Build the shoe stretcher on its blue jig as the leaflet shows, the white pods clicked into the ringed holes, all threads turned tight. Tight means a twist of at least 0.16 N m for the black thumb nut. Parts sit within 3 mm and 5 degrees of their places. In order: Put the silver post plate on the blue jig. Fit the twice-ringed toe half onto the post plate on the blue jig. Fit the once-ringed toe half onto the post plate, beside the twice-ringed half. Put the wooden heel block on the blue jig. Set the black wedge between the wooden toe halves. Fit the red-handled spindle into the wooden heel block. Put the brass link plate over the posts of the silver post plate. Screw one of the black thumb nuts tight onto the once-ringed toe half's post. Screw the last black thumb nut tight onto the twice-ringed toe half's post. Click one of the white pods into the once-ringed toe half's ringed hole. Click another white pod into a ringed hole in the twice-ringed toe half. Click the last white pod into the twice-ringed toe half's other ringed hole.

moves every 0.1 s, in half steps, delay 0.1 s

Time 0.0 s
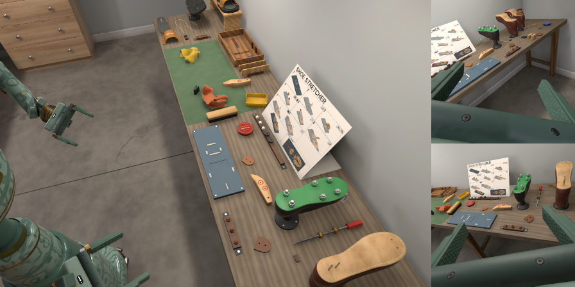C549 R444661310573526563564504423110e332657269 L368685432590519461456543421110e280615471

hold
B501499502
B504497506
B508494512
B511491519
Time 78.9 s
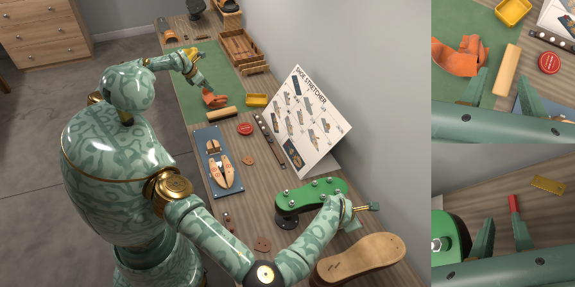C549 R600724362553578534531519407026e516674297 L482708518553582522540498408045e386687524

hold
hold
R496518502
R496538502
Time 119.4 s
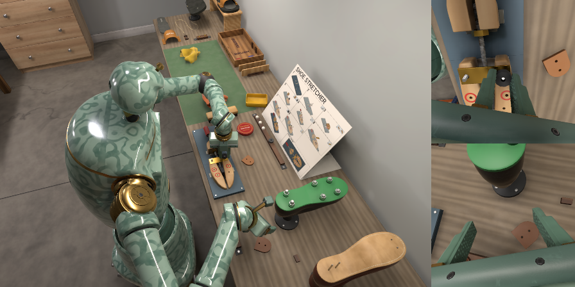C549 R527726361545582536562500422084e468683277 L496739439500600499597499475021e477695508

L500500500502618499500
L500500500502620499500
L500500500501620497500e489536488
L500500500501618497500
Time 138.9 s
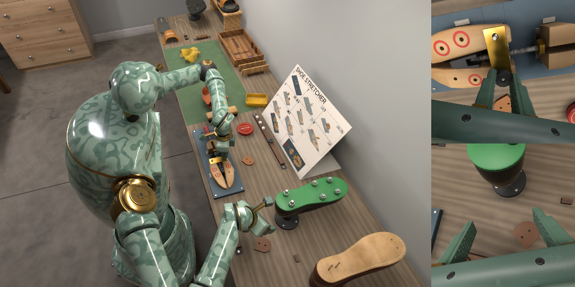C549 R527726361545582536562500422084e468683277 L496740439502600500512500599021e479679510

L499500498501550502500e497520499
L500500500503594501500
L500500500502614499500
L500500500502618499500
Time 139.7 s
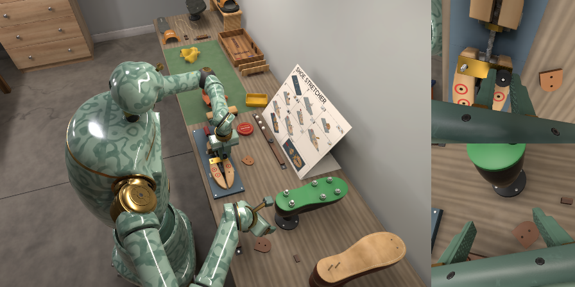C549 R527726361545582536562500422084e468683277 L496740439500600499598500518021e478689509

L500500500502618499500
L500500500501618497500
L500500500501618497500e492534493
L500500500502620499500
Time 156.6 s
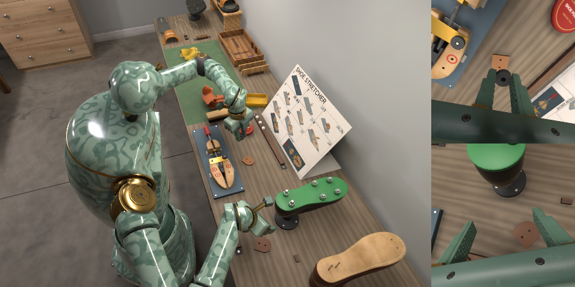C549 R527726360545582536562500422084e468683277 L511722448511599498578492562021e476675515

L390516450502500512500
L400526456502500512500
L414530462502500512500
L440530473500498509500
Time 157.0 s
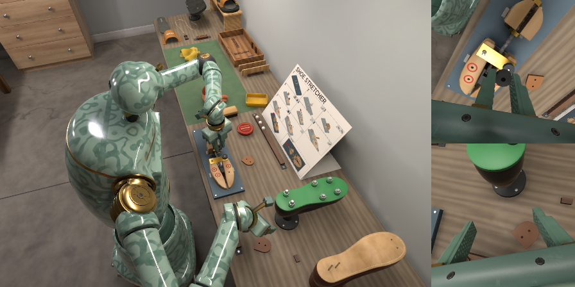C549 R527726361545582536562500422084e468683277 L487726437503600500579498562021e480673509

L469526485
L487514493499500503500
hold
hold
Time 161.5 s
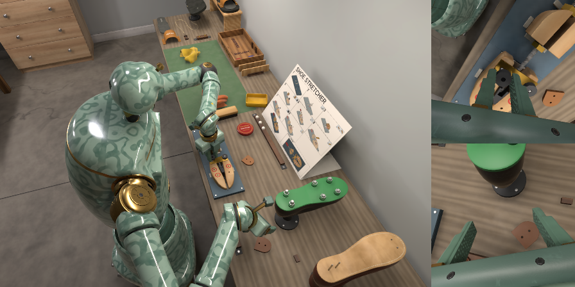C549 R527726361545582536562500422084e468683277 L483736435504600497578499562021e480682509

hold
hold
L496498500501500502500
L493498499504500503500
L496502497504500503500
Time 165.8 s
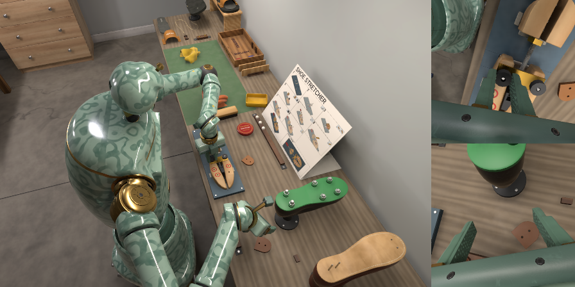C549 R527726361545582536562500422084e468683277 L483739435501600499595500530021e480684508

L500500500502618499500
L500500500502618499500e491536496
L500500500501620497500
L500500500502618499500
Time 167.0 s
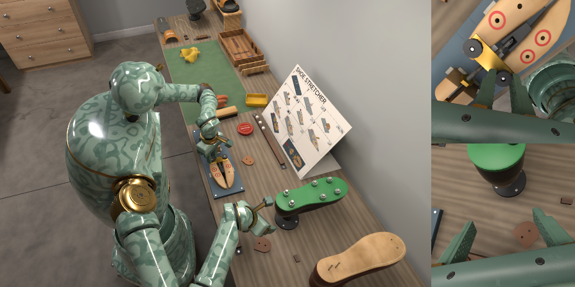C549 R527726361545582536562500422084e468683277 L483739435500600499429500430021e474705504

hold
hold
hold
L500498500500492500500
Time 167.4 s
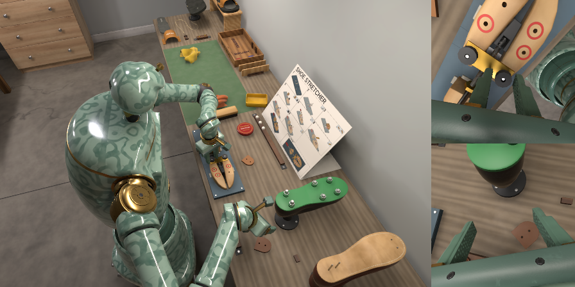C549 R527726361545582536562500422084e468683277 L483739435501600500422500438031e475705504

L500498500498450501500
L500498500498406501500
L498498501498386501500e512464510
L498500501498382501500
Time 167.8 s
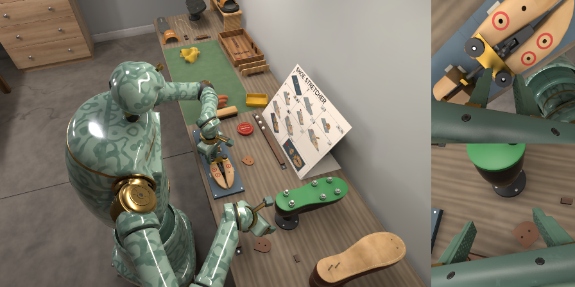C549 R527726361545582536562500422084e468683277 L483739435500600499449500414031e476701505

L498500501498382501500
L500498500500382500500e509466504
L499498498500382500500
L497498499497382499500
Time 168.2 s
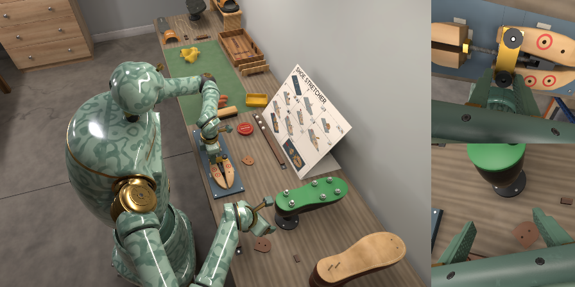C549 R527726361545582536562500422084e468683277 L483739435500600500546500411031e479691507

L498500501497382499500e506470506
L498500501498382501500
L500498500498382501500
L500498500498382501500e506470499
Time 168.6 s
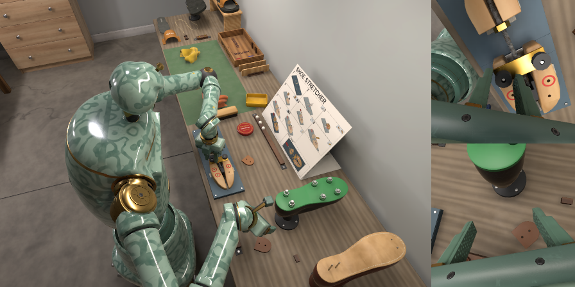C549 R527726361545582536562500422084e468683277 L483739435501600499595499470031e480686508

L500498500498382501500
L498500501498390501469
L498498501500432500500
L500498500500476500500
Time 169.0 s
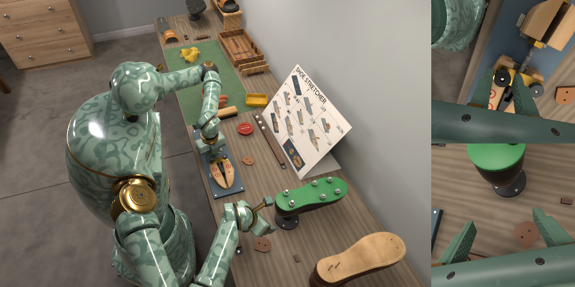C549 R527726361545582536562500422084e468683277 L483739435501600499584500554022e481679508

hold
hold
hold
L500498500500508500500e498510501
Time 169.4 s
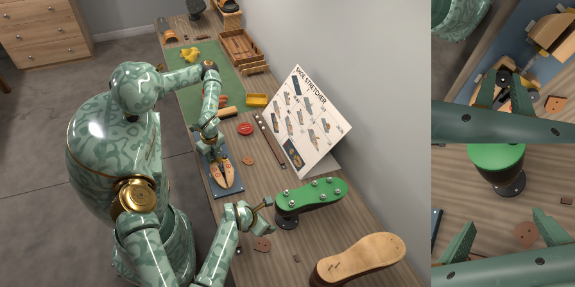C549 R527726361545582536562500422084e468683277 L483739435500600499578500563021e481678508

L500500500500550500500
L500500500502596499500
L500500500502616499500
L500500500502618499500e493534499
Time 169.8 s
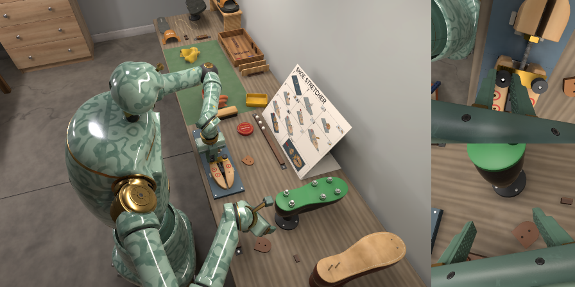C549 R527726361545582536562500422084e468683277 L483739435500600499598500519021e481681508

L500500500502618499500
L499500498502618499500
L499500498502618499500e494536497
L500500500502618499500
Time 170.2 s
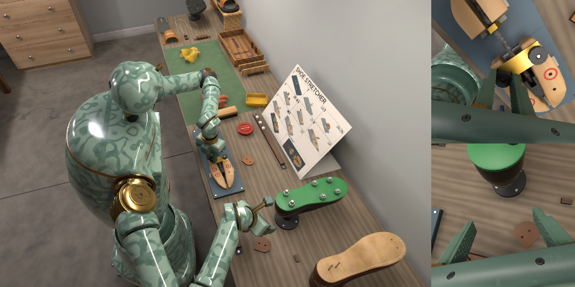C549 R527726361545582536562500422084e468683277 L483739435500600499568499427021e479690508

L500500500502618499500
L499500498502618499500e492536493
L500500500502618499500
L498500501502620499500e489538492
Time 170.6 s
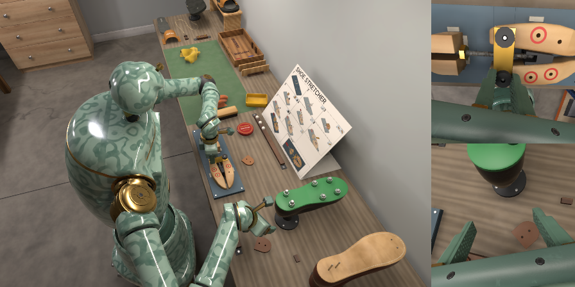C549 R527726361545582536562500422084e468683277 L483739435500600499497499400021e477696507

L498500501502620499500
L500500500502610499500
L500500500502568499500e495522491
L500500500502524499510
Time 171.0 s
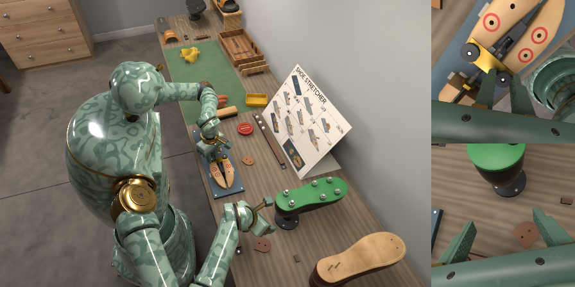C549 R527726361545582536562500422084e468683277 L483739435500600499425499434021e475703505

hold
hold
hold
L499498498500492500500
L499498498500450500500
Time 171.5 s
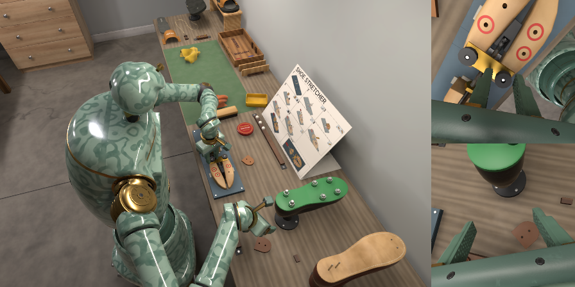C549 R527726361545582536562500422084e468683277 L483739435500600499422500438031e475705505

L498498501499406498500e507470510
L498498501497386499500
L498500501498382501500
L500500500498382501500e509466509
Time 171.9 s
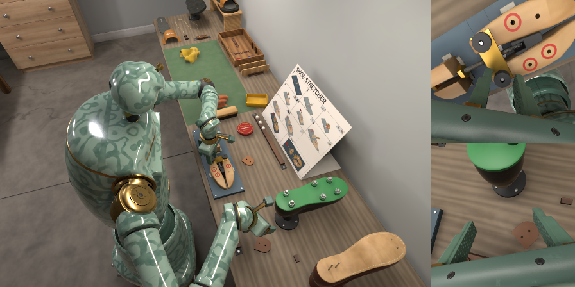C549 R527726361545582536562500422084e468683277 L483739435501600499470500405031e476699506

L500498500498382501500
L498498501498382501500e507468505
L498498501498382501500
L498500501498382501500
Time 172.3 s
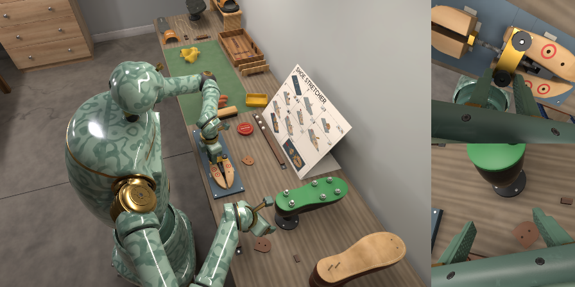C549 R527726361545582536562500422084e468683277 L483739435500600499565499424031e479689508

L500500500500382500500e508470503
L500498500500382500500
L497498499498382501500
L497498499497382499500e504472500
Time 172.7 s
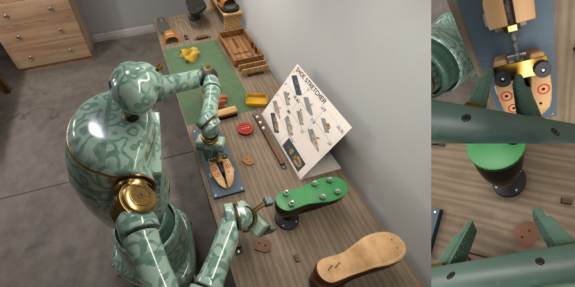C549 R527726361545582536562500422084e468683277 L483739435501600500600499492031e480684508

L498498501497390499500
L500500500498432501500
L500498500500476500500
hold
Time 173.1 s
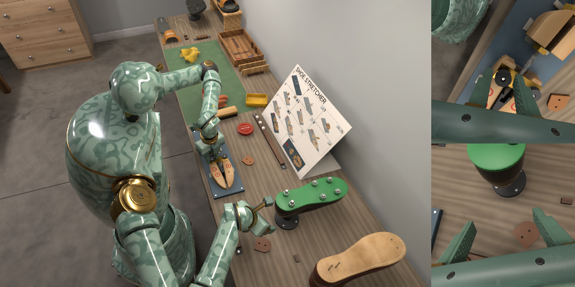C549 R527726361545582536562500422084e468683277 L483739435501600499579500561031e481678508

hold
L498500501501502502469
hold
hold
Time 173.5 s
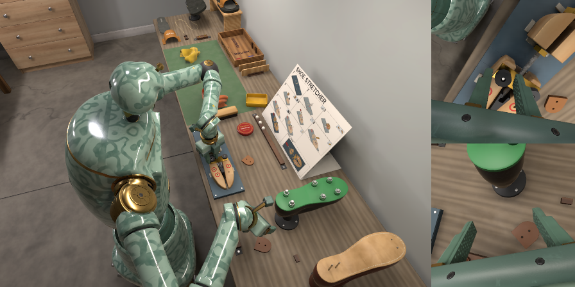C549 R527726361545582536562500422084e468683277 L483739435501600500578500562029e481678508

L499500498500510500500
L499500498500550500500
L499500498501594502500e496532500
L498500501501616502500
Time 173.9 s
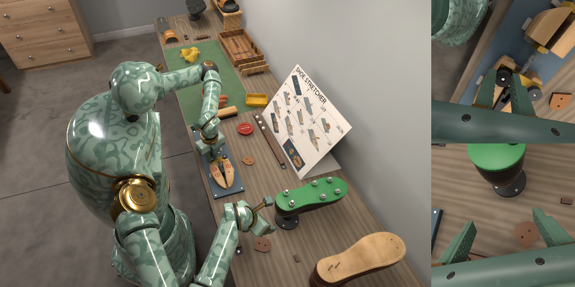C549 R527726361545582536562500422084e468683277 L483739435500600500592500539021e481681508

L498502501500618500500
L498500501500618500500
L500500500502618499500e494536497
L500500500502618499500
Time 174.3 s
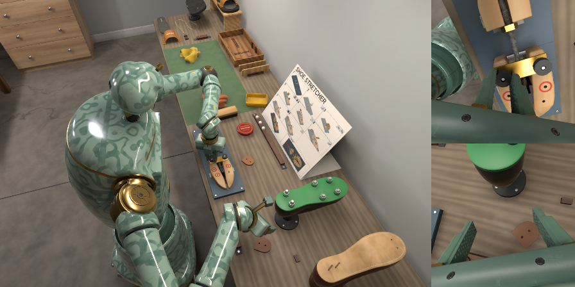C549 R527726361545582536562500422084e468683277 L483739435500600499593500463021e480686508

L499500498500618500500
L499500498500620500500e493536495
L499500498502618499500
L500500500502618499500e489536492
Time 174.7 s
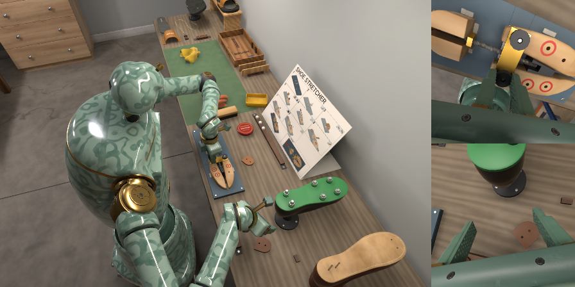C549 R527726361545582536562500422084e468683277 L483739435500600499529499404021e478694507

L500500500502618499500
L498500501502618499500
L500500500502610499500e490536489
L500500500502570499500
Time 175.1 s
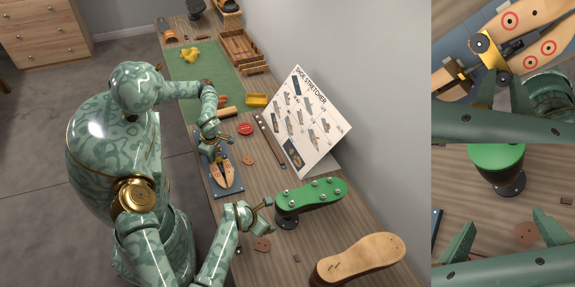C549 R527726361545582536562500422084e468683277 L483739435500600499435500424021e475704505

L500500500500524500510
hold
hold
hold
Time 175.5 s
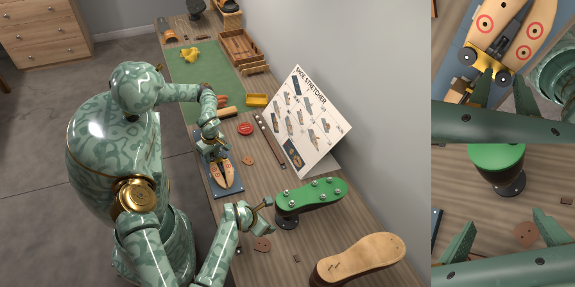C549 R527726361545582536562500422084e468683277 L483739435500600499421499439031e474705505

L497500499502492499500
L497500499500450500500
L500498500500406500500e511470508
L500498500500386500500
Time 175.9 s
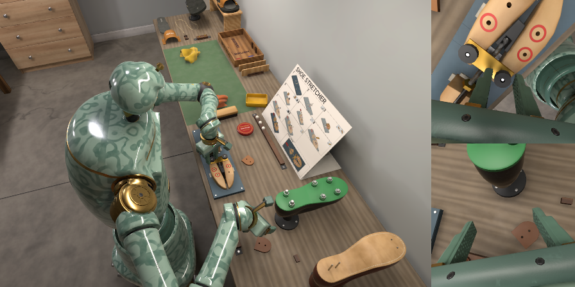C549 R527726360545582536562500422084e468683277 L482740435500600500432500427031e475703505

L498498501498382501500
L498498501497382499500e507466510
L498498501499382498500
L500500500500382500500e508468503
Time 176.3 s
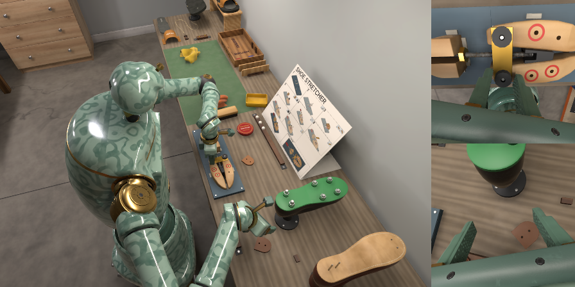C549 R527726361545582536562500422084e468683277 L483739435500600499513499401031e478695507

L500500500500382500500
L498498501498380501500
L498498501498382501500e506470503
L499498498500382500500
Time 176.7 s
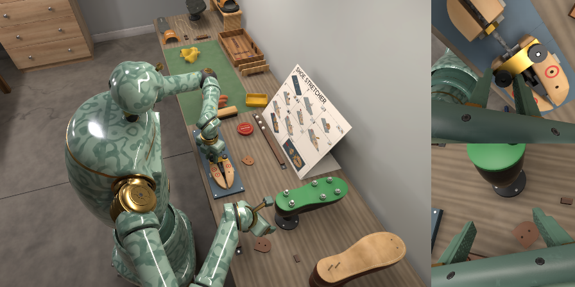C549 R527726361545582536562500422084e468683277 L483739435500600500586500449031e479687508

L499500498500382500500
L498498501498382501500e503474501
L498498501498390501469
L498500501500432500500
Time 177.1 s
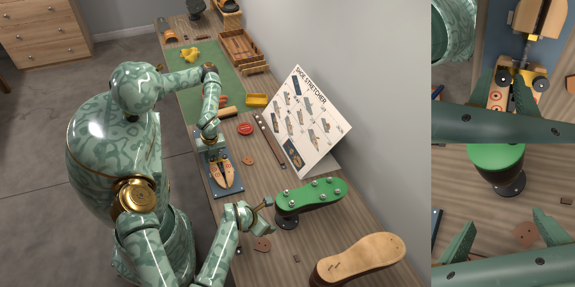C549 R527726360545582536562500422084e468683277 L483739435500600500589501545028e481679508

hold
hold
hold
hold
L500500500500508500500
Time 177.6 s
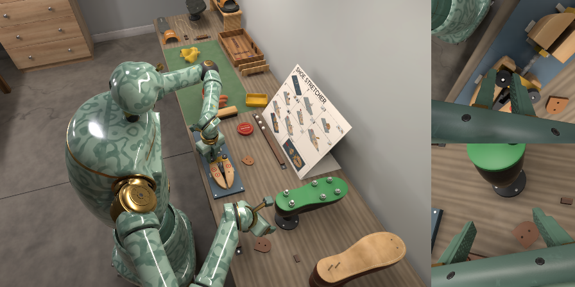C549 R527726361545582536562500422084e468683277 L483739435500600500579500562021e481678508

L500500500500550500500
L500500500500594500500e496528500
L500500500500614500500
L499500498500618500500
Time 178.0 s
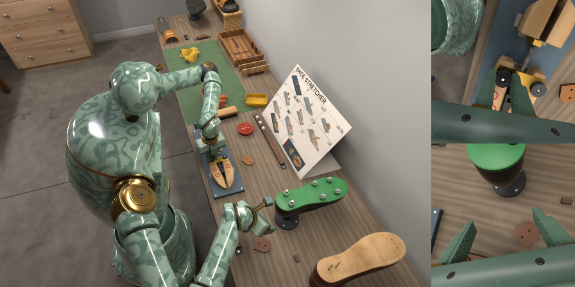C549 R527726361545582536562500422084e468683277 L483739435500600500596500529021e481681508

L499500498500618500500e494534497
L499500498502618499500
L500500500502618499500e492536497
L500500500500618500500
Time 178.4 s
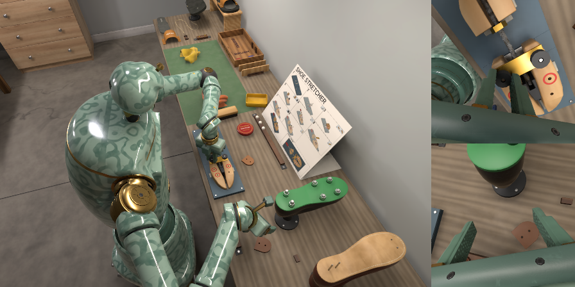C549 R527726361545582536562500422084e468683277 L483739435500600500576500435021e479690507

L498500501500618500500
L497500499500620500500e492536493
L499500498500620500500
L499500498502618499500e490538489
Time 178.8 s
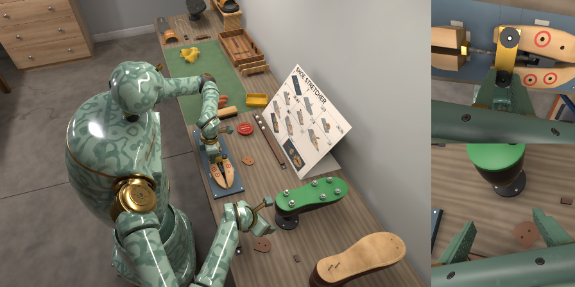C549 R527726361545582536562500422084e468683277 L483739435500600499507499400021e477696507

L500500500502618499500
L498500501502610499500
L500500500502568499500
L500500500500524500510
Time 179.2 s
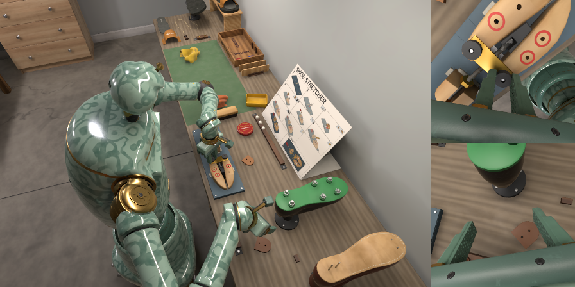C549 R527726360545582536562500422084e468683277 L483739435500600499428499431021e475703505

hold
hold
hold
L498500501502492499500
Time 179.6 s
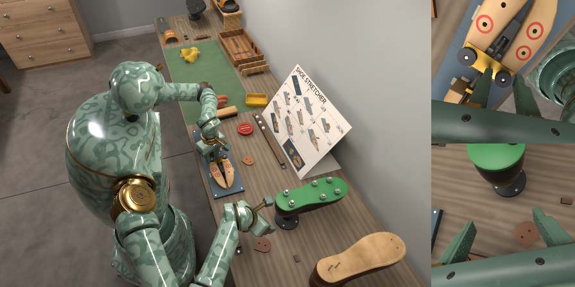C549 R527726361545582536562500422084e468683277 L483740435500600499421499439031e475704505

L498498501500450500500e505488502
L499498498500404500500
L500498500500384500500e511466508
L500498500499382498500
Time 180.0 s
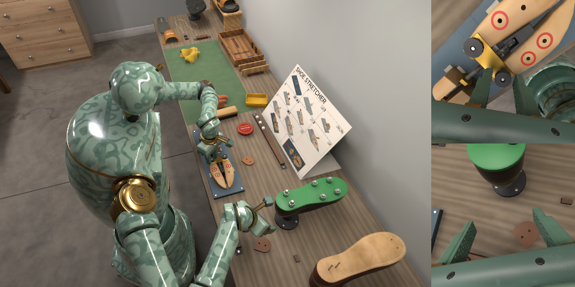C549 R527726361545582536562500422084e468683277 L483740435500600500449500414031e476701505

L498498501499382498500
L498500501498382501500e508468507
L500498500498382501500
L500498500500382500500
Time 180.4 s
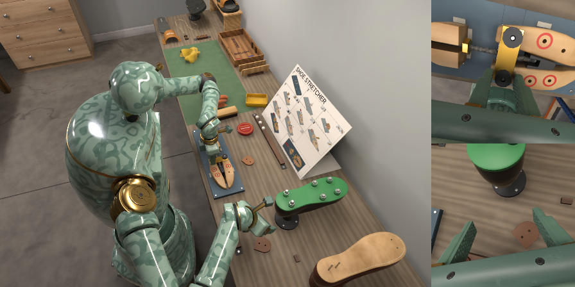C549 R527726361545582536562500422084e468683277 L483740435500600500535500406031e478693507

L498498501500382500500e506470503
L497498499497382499500
L500500500497382499500
L500500500500382500500
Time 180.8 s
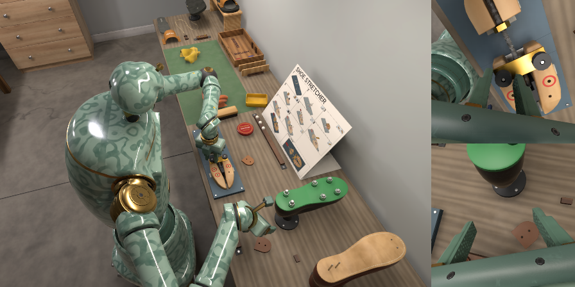C549 R527726361545582536562500422084e468683277 L483739435500600499595500469031e480686508

L500498500501382502500e506470499
L497498499498390501500
L498500501498432501500
L498500501500476500500
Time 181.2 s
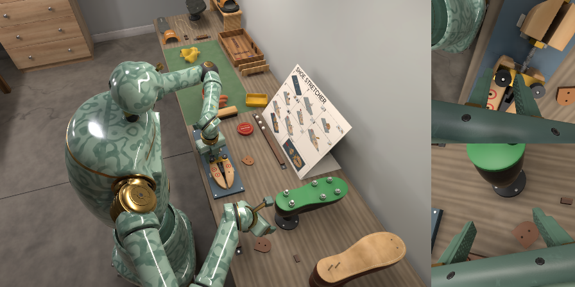C549 R527726360545582536562500422084e468683277 L483739435500600500585500553031e481679508

hold
hold
L500498500500504500469
L500496500
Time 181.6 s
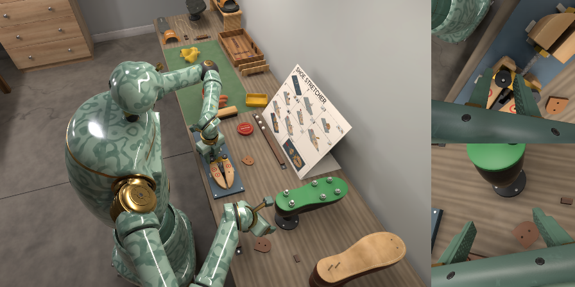C549 R527726361545582536562500422084e468683277 L483740435500600500579500562031e481678508

L499496498499502498500
L499496498499510498500
L500498500500550500500
L500498500502594499500e496528502
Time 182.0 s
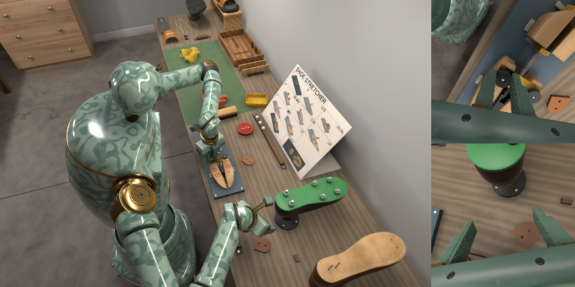C549 R527726361545582536562500422084e468683277 L483739435500600499581500558021e481678508

L500498500502614499500
L500498500502618499500
L500500500502618499500e495532498
L500500500502618499500
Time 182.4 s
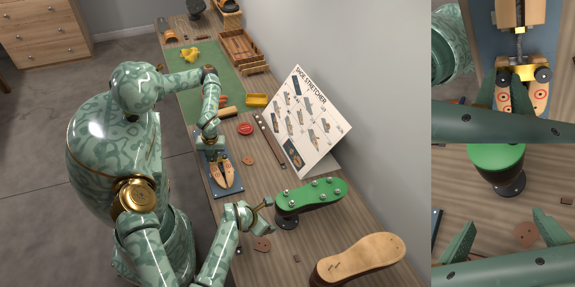C549 R527726361545582536562500422084e468683277 L483739435500600499599500484021e480684508

L500498500502620499500
L499498498502620499500e493534495
L499498498502618499500
L500498500502618499500
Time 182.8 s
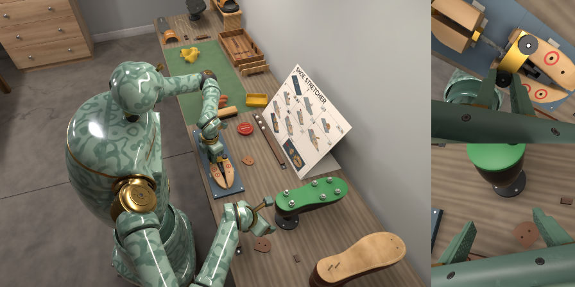C549 R527726361545582536562500422084e468683277 L483739435500600500538500408021e478693507

L500498500502618499500e490536494
L500500500502618499500
L500500500502618499500
L500498500502610499500e491534491
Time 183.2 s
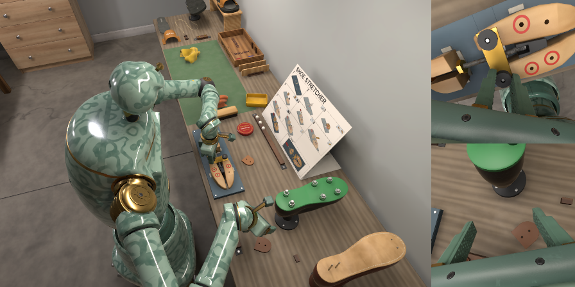C549 R527726361545582536562500422084e468683277 L483739435500600500462500408021e476699506

L500498500500568500500
L500500500500524500510
hold
hold
